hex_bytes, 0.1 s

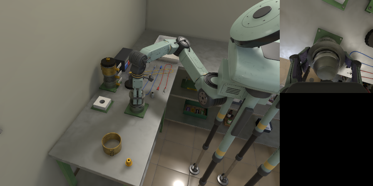R 2 715 781, 0 100 0, -4 0 100, 90. Base. Camera 822, 2 66 75, 100 -3 0

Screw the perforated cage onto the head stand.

80880A8027FF7FDAC6539800800800
